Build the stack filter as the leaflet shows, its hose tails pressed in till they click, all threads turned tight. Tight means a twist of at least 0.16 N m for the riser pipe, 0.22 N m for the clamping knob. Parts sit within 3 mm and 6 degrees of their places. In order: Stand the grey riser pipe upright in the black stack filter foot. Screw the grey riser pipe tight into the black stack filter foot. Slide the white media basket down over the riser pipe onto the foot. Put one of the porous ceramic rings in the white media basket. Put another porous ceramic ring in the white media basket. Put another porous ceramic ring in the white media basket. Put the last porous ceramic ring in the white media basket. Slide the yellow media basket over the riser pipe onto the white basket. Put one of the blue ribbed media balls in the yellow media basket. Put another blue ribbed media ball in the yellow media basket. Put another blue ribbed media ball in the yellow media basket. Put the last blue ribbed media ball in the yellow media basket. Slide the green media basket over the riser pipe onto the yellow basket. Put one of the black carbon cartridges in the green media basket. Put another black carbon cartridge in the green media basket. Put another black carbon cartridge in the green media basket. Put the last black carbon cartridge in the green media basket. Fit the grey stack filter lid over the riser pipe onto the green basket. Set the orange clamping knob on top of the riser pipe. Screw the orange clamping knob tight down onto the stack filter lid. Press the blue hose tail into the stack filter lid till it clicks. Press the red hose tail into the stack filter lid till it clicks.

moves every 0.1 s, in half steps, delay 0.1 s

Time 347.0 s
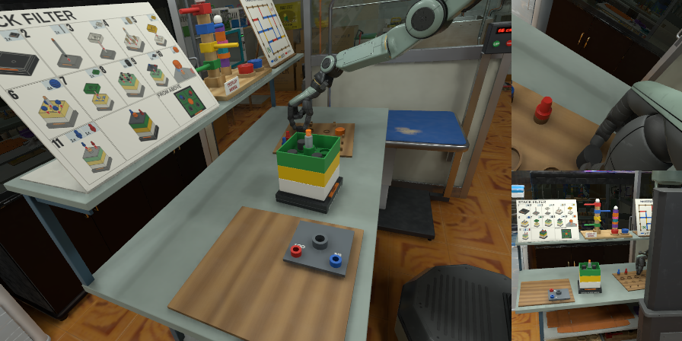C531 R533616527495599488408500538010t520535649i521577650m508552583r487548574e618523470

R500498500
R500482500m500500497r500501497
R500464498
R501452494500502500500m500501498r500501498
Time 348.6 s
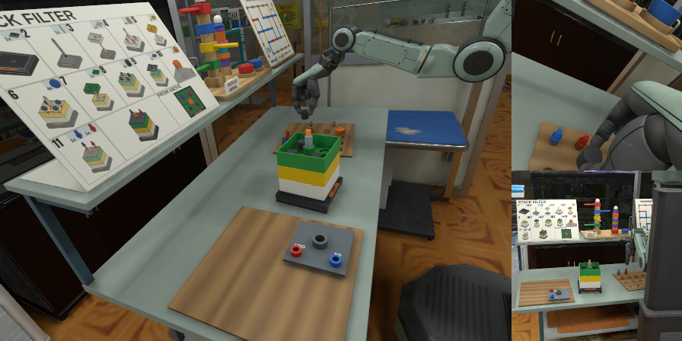C531 R534587492494600494424499565011t520535649i521577650m508554576r487551567e636548435

R502474402501524496500
R502472402501524496500
R502472402501524496500
R500472402501524496500
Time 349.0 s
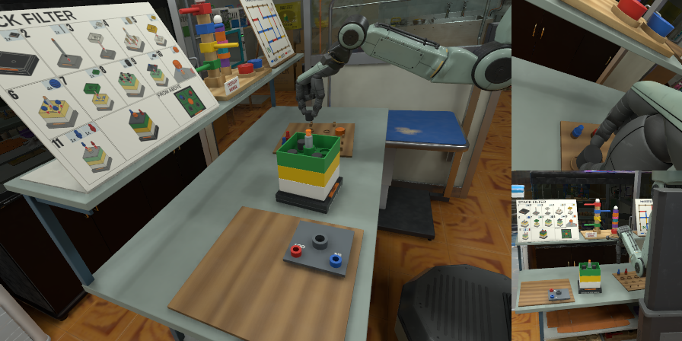C531 R535581471494600496437499578011t520535649i521577650m508554576r487551567e638551425

R502472402501522496500
R502472402501522494500
R500472402501524494500
R500472402501524494500
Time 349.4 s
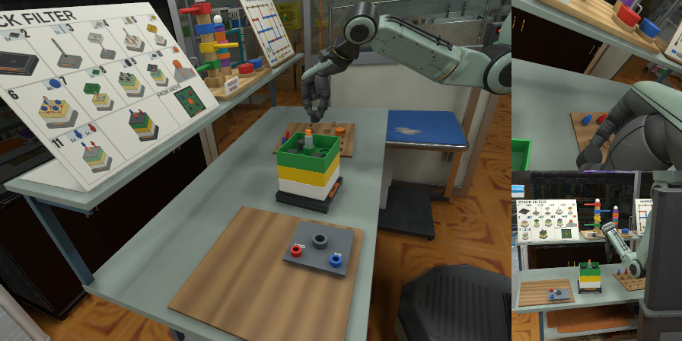C531 R535574450496600499452499588011t520535649i521577650m508554576r487551567e636550418

R501480406499522494500
R500492412499520496500
R501512426499516496500
R501532447499512496500
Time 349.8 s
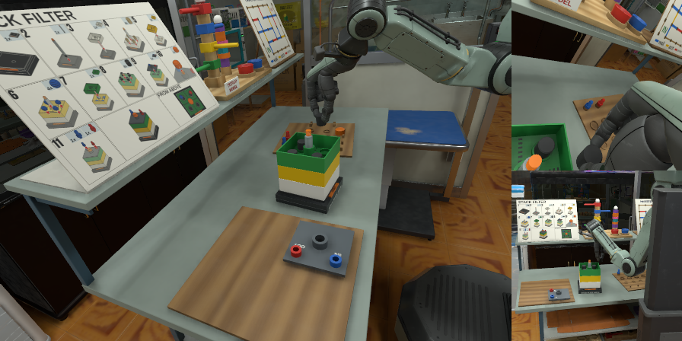C531 R536570430498600500468499595011t520535649i521577650m508554576r487551567e629548410

R500548469499508496500
R499554486500504498500
R501546494
R502530498
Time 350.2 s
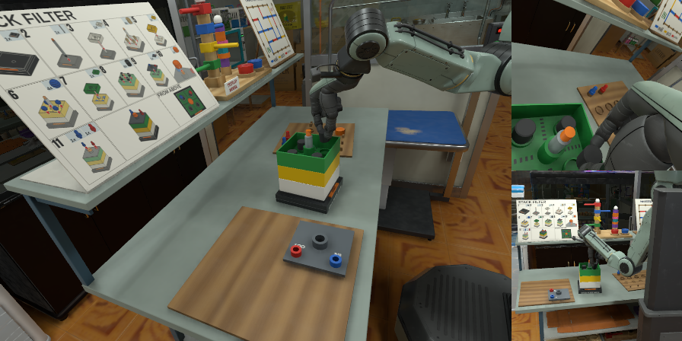C531 R536579422500600501475499597011t520535649i521577650m508554576r487551567e629547407

R500516500
hold
hold
R500504500
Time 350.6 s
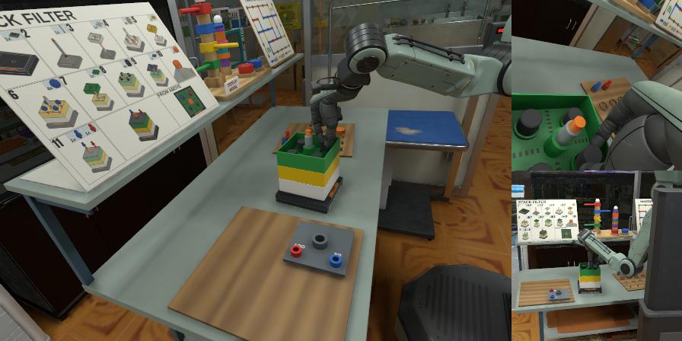C531 R536583421500600500475500597011t520535649i521577650m508554576r487551567e630548407

R500512500
R498512500
R498510500
hold
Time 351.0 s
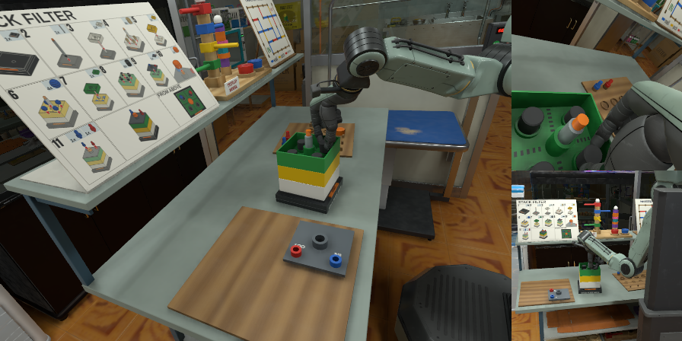C531 R536585422500600500475500597011t520535649i521577650m508554576r487551567e630548408

hold
hold
Rt500504499i500496499
Rt501500500i500499500
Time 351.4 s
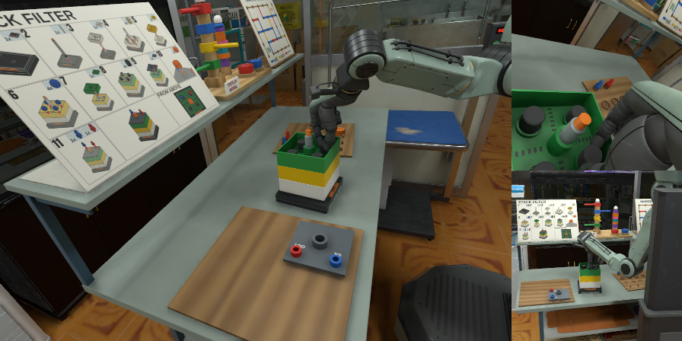C531 R536586422500600500475500597011t520535649i521577650m508554576r487551567e630548408

Rt500499500i500501500
Rt500499500
Rt500499500i500501500
Rt500499500i500501500
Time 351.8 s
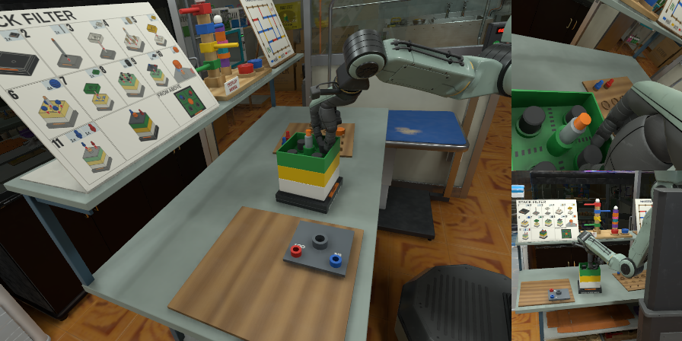C531 R535586422500600500474500597013t520533649i521578650m509554576r487551567e630548408

Rt500497500i500504500
Ri500503500
Rt500498500m500499506r500498505
Rm500499507r500498506
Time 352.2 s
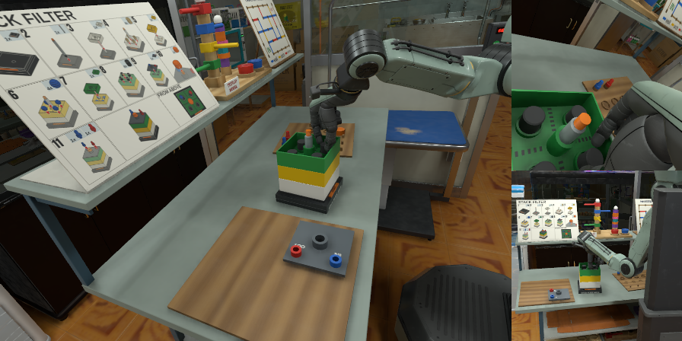C531 R536586422500600500474500597017t520531649i521581650m508554576r487551567e630548408

R500498500
R498494498
R498480498r500500501
R500466500m500500503r500499503
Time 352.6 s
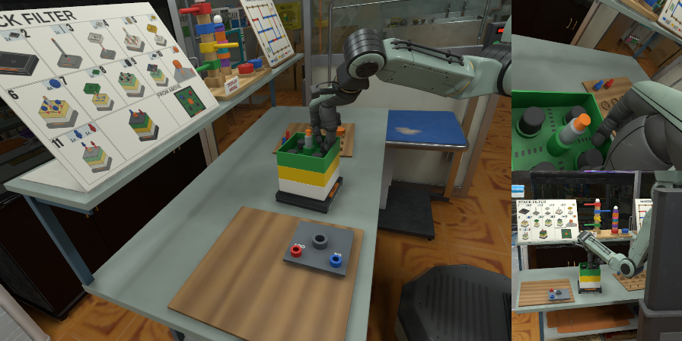C531 R535585421500600500475500597017t520531649i521582651m509552583r487549573e630548408

R500448498500498500500r500499504
R499432494500494500500r500499505
R498432490500486500500t500498500i499503500m499500503
R495446485500480500500t500495500i499506499
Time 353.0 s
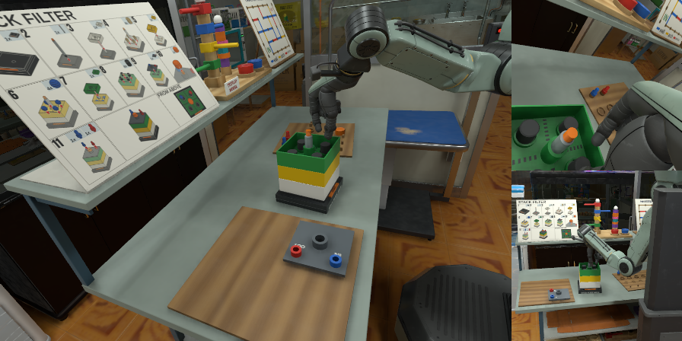C531 R535574421500600500472500596017t520531649i521582651m509552585r487548577e628547407

R494466479500474498500m500500503r500500501
R493486475500468498500m500500502
R492498471500466500500m500500502
R494504471500466502500t500499500
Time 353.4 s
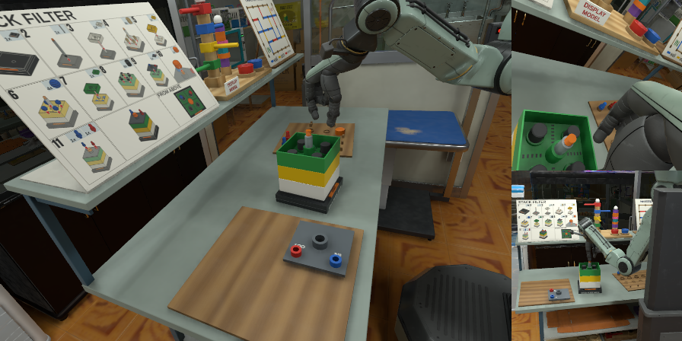C531 R533566416501600500451500587025t520526649i520587650m508552589r487548579e628547406

R494506471500464500500
R492508473500464500500
R492508473498466500500
R492506471498466500500
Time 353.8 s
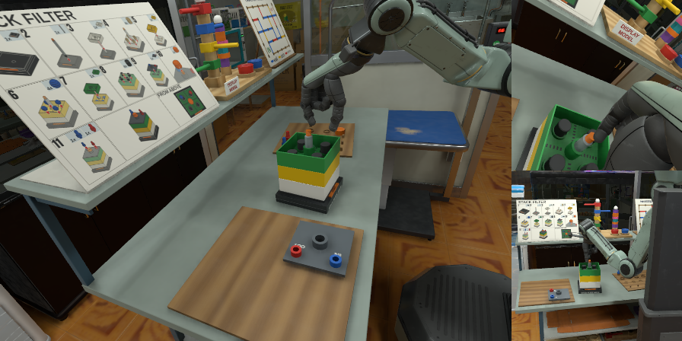C531 R532567410501600501432500573026t520525649i520588650m508552590r487548579e631548406

R492506471500464502500
R492506473500464502500
R494508473498466500500
R492506473498466500500
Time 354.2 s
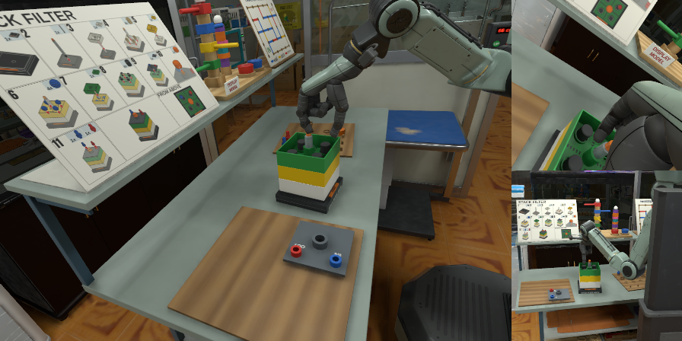C531 R530569404500600501415500553026t520525649i520588650m508552590r487548579e634549407

R492506471498464500500
R492506471498464500500
R492508473500466500500
R492508473500466500500
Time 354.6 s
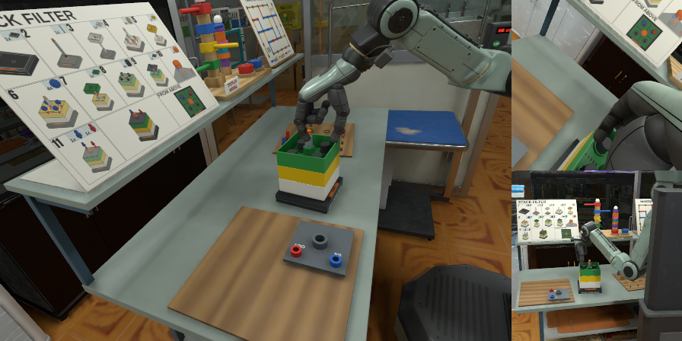C531 R528570397500600500404500528026t520525649i520588650m508552590r487548579e635550408

R494506473498466500500
R492506473498466500500
R492506473500464500500
R492506471500464500500
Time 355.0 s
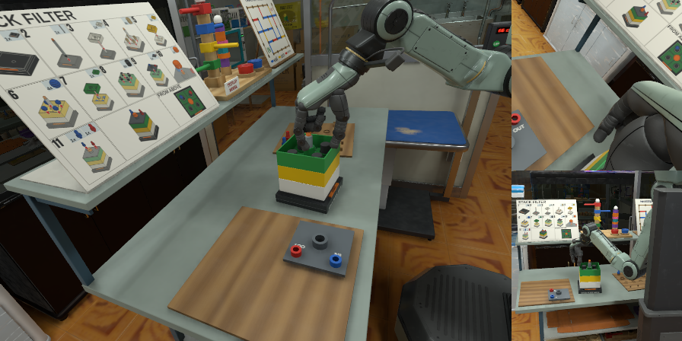C531 R526572391500600501400500502026t520525649i520588650m508552590r487548579e634550409

R492506471498466500500
R492506471498466500500
R492508473498466500500
R492506473498466500500
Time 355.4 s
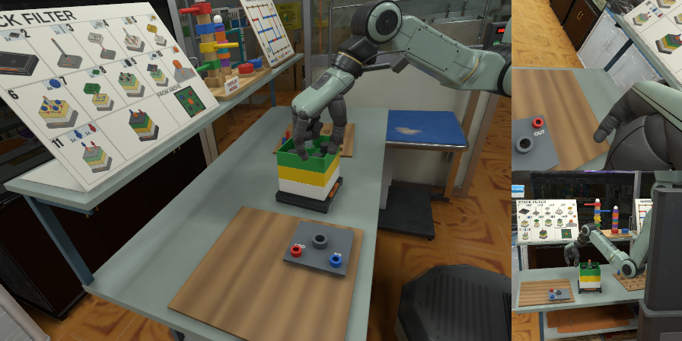C531 R525573385500600501403501475026t520525649i520588650m508552590r487548579e631549409

R492506473500466500500
R492506473500464500500
R494508471498464500500
R492506471498466500500
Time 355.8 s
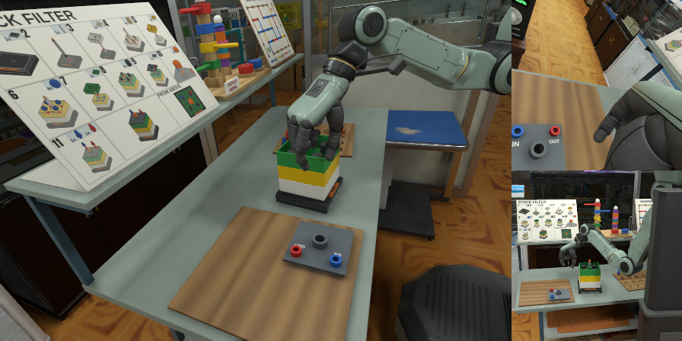C531 R523575379500600501413501450026t520525649i520588650m508552590r487548579e627547409

R492506473500466500500
R492506473500466500500
R492510473498466500500
R492512471498464500500
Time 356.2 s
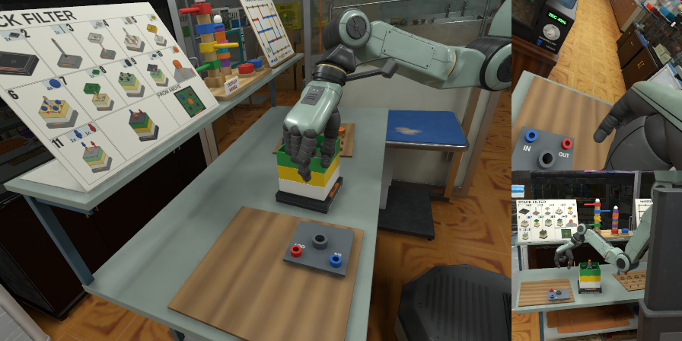C531 R521577373500600501430501429026t520525649i520588650m508552590r487548579e621544408

R492524473500466500500
R493542477500470500500
R496562480500476500500
R497580486498484500500
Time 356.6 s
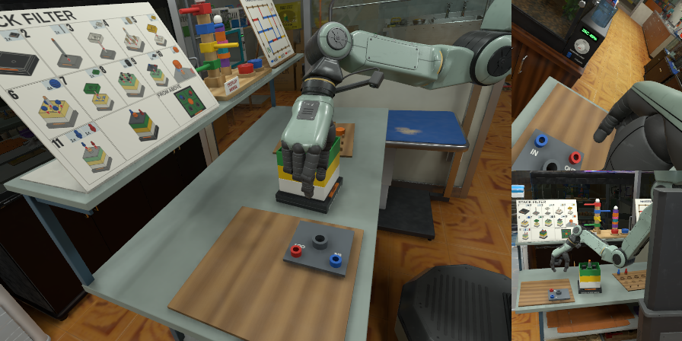C531 R519582367500600501450501413026t520525649i520588650m508552590r487548579e614540407

R498584492498490500500
R500578498
R500562500
R500542500
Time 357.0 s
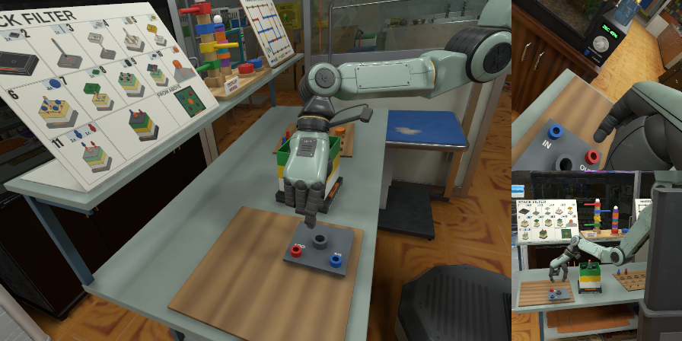C531 R519600364501600500458501409026t520525649i520588650m508552590r487548579e612538406

R500522500
hold
hold
R500500500
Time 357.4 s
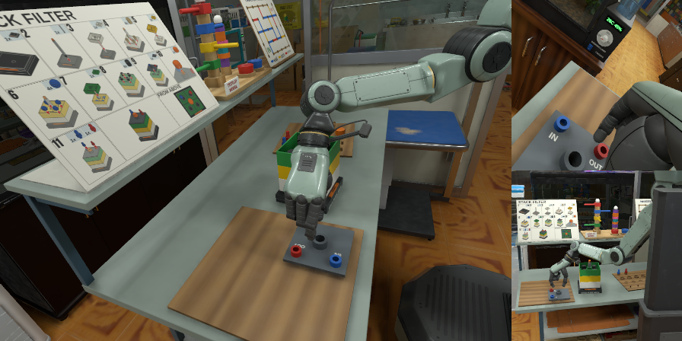C531 R519606364500600500458500409026t520525649i520588650m508552590r487548579e611538406

hold
R504508499
R511520496
R515532493
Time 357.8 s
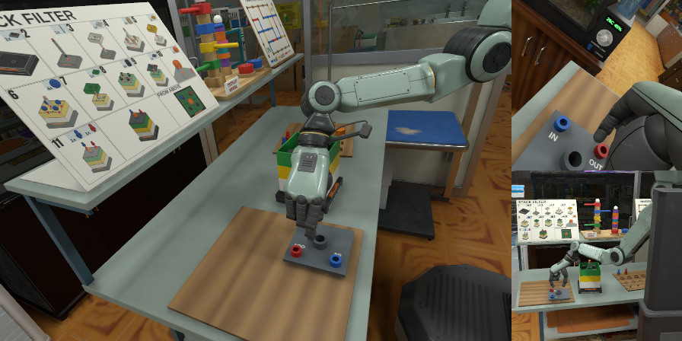C531 R519607364500600500458500409026t520525649i520588650m508552590r487548579e612538406

R511538496
R506534499
R502528500
R500518500
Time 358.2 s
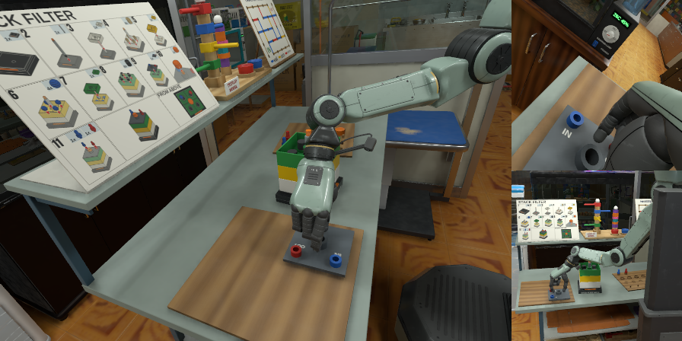C531 R521614363500600500458500409026t520525649i520588650m508552590r487548579e613539406

hold
hold
Rt500505499i500497500m500500499
Rt500510498i501492499m500500497r500501497
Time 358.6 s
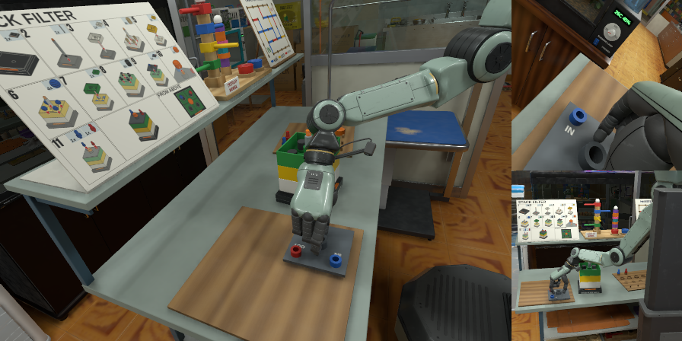C531 R521616363500600500458500409026t520525649i520588650m508552590r487548579e612538406

Rt501516497i502486498m500500496r500500496
Rt501513498i502487498m500500496
Rt501512498i501490498m500500496r500500497
Rt501512498i501489498m500500496r500500497
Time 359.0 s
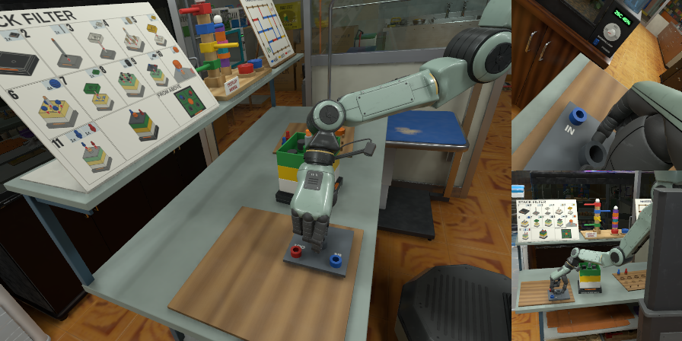C531 R521616363500600500458500409015t520533648i521581649m508552586r487548576e612538406

Ri501488497m500500496r500500497
Rt501512497m500500496r500501497
Rt501513497i502487497m500500496r500501497
R500500500
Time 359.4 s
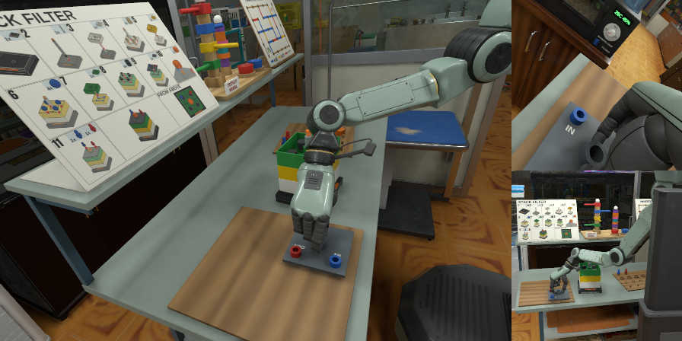C531 R521616363500600500458500409014t520533648i520581649m508552581r487549572e612538406

R500484500m500501497r500501497
R500460500t500510498i501489498
R500432500t500505499i500494499m500501498r500501498
R502414502m500501499r500502499
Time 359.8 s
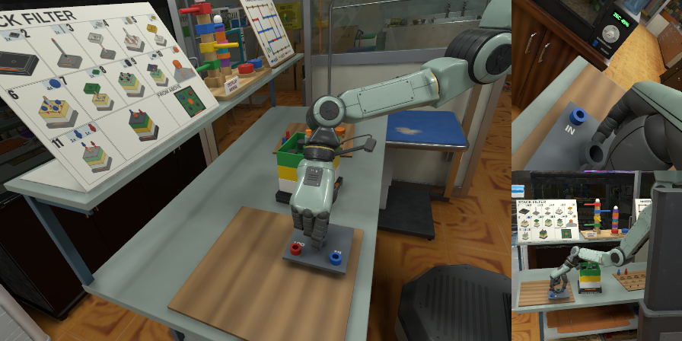C531 R521612363500600500458500409014t520534648i521581649m508553577r487550569e613539406

R500404500t500507499i501493499
R500404502t500509498i501491498
R499406506500504498500t501511498i502490498
R499406513500512498500t501512497i502488497
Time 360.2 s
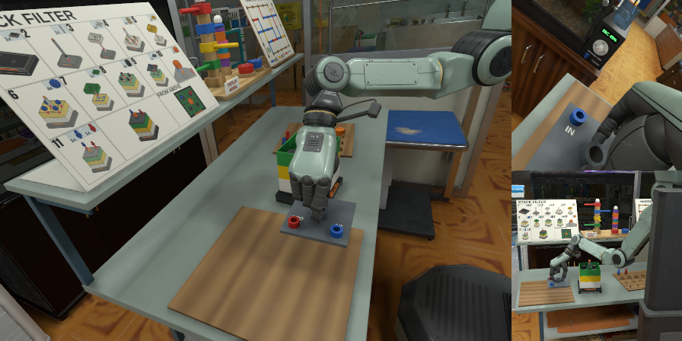C531 R521593363499600500458500409016t519533648i520581650m508554576r487552568e615540406

R501416522500520498500t501513497i502487497
R504432530500526500500
R505454536500530500500t502515496i502485496
R502470540500532500500
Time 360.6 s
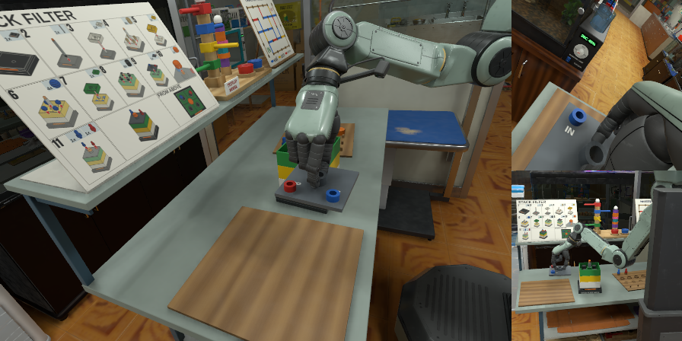C531 R522575368500600500446500416015t519533648i520581650m508554576r487552568e616541407

R502482540500534500500
R500486541500536500500
R502488540500536500500
R504488540500536500500
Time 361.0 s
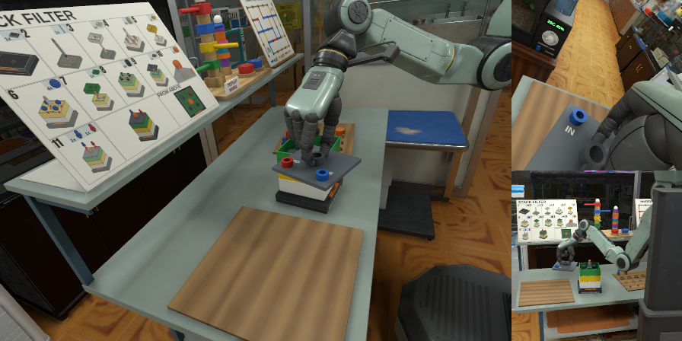C531 R522570377499600500426499433015t520534648i520581650m508554576r487552568e622544410

R504488540500536500500
R502486540500534500500
R502488540502534500500
R503488542502536500500
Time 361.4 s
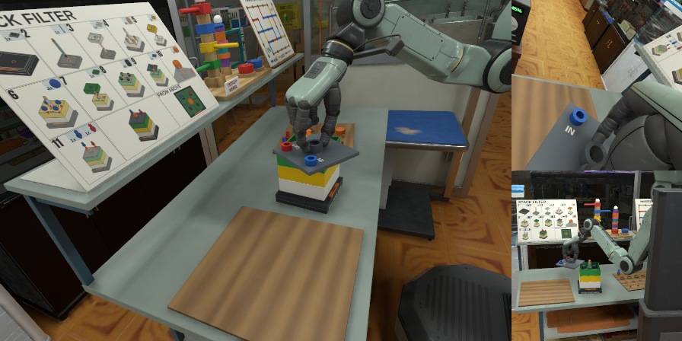C531 R523567385499600499410499456015t520534648i520581650m508554576r487552568e626547411

R504488540500536502500
R504488540500534502500
R504488540502534500500
R502486540502536500500
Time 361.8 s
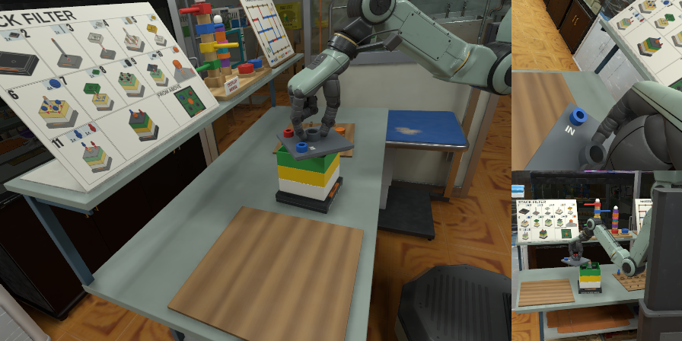C531 R524565395498600499402498481015t520534648i520581650m508554576r487552568e630548411

R502488538502536500500
R502488538502534500500
R502486540502534502500
R502486540500536502500
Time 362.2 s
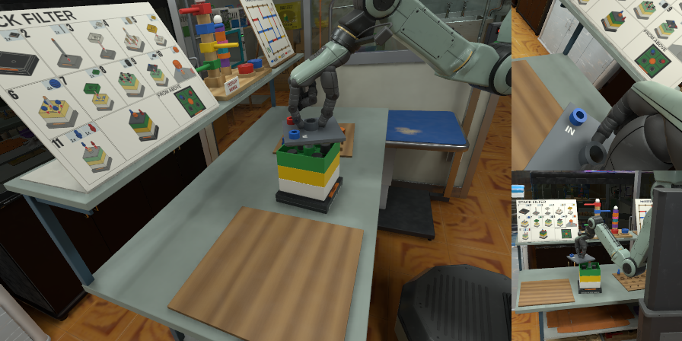C531 R524562404498600500400498508015t520534648i520581650m508554576r487552568e630548411

R504488540500536500500
R502488540502534500500
R501490536502532500500
R503496532502528500500
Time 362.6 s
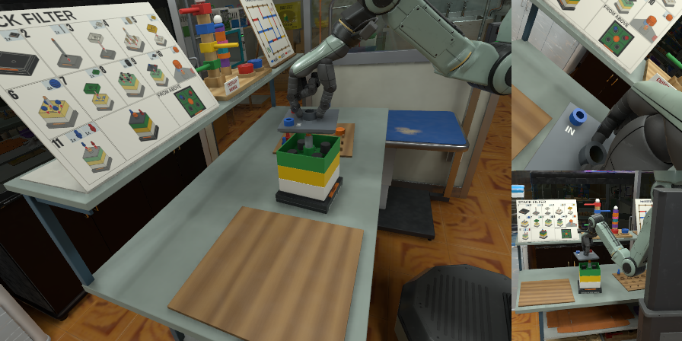C531 R525559413498600501406497535015t520534648i520581650m508554576r487552568e630548411

R503512524502522500500
R501526516502514500500
R501530506
R500526502500502500500
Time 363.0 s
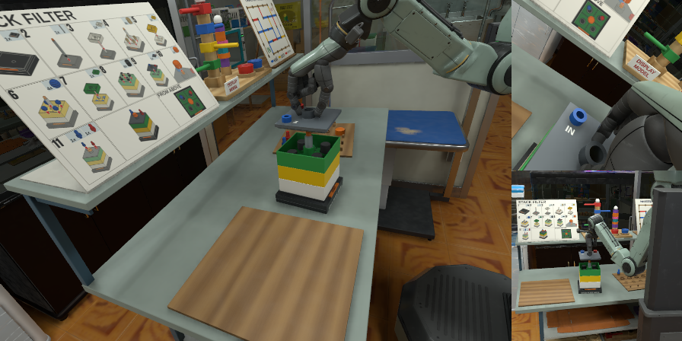C531 R525562418498600502414497550015t520534648i520581650m508554576r487552568e630548411

R500514500
hold
hold
R500500500
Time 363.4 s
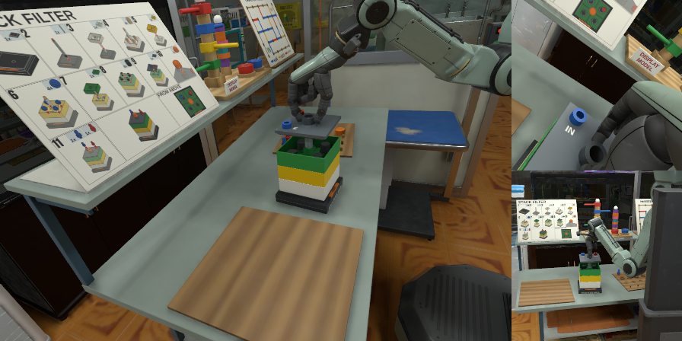C531 R525565418498600502414497551015t520534648i520581650m508554576r487552568e631549412

R500504502500500502500
R498508502498500502500
R496510503
R496510503498500502500
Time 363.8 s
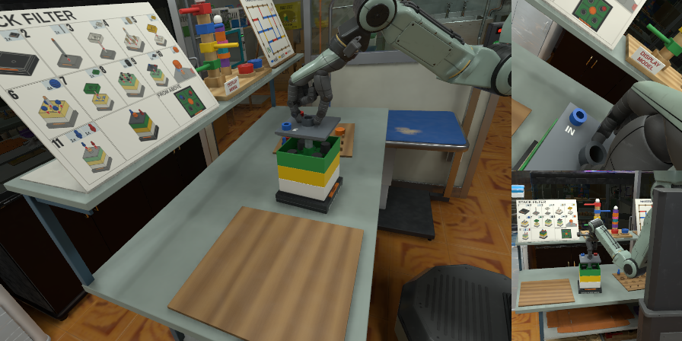C531 R525567419497600501414497551015t520534648i520581650m508554576r487552568e632549412

R498510502
R500510502
R500510500
R502510500
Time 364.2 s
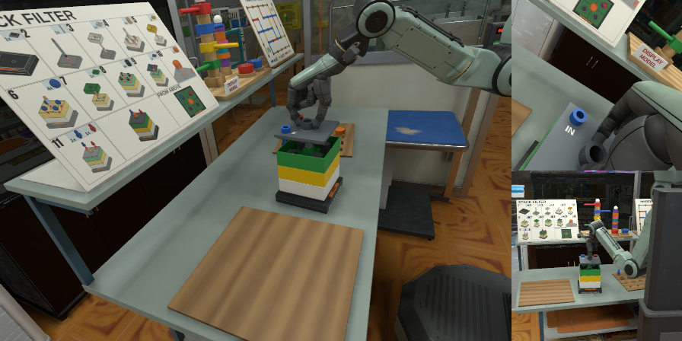C531 R525570419496600501414496551015t520534648i520581650m508554576r487552568e633549412

R502510500
R500510500
R500510500
R500514502
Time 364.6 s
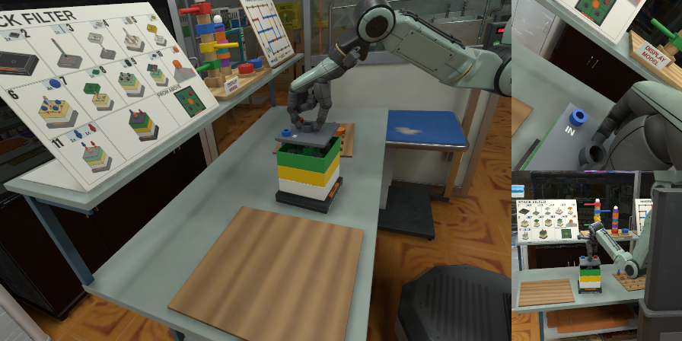C531 R525571419496600501414496551015t520534648i520581650m508554576r487552568e634550412

R498516502
R498512500
hold
hold
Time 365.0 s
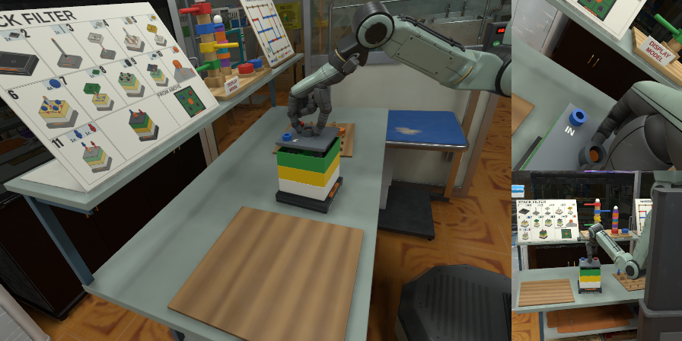C531 R525574419497600501414497551015t520533648i520580650m508554576r487552568e635550412

hold
hold
R498508502498500500500
R498518502496500499500
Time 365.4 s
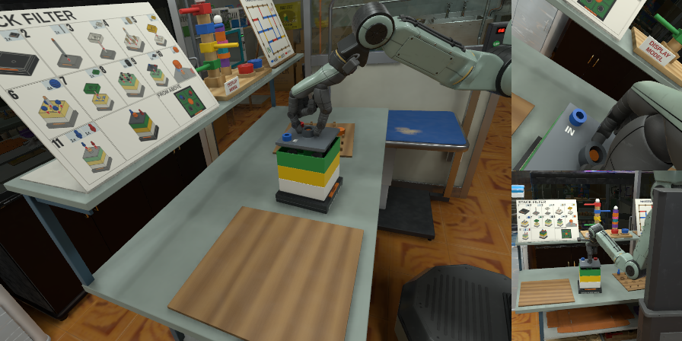C531 R525574419496600501414497551015t520533648i521580650m508554576r487552568e635550412

R498520502
R498518502
R498516502
R498512502
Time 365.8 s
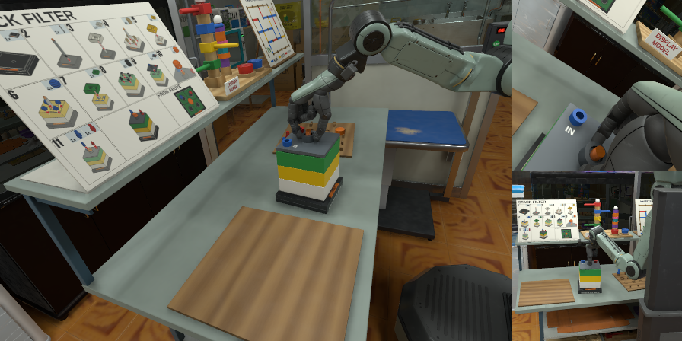C531 R525578419497600499414498551015t520533648i521580649m508554576r487552568e636550413

R500510502
hold
hold
R500506500
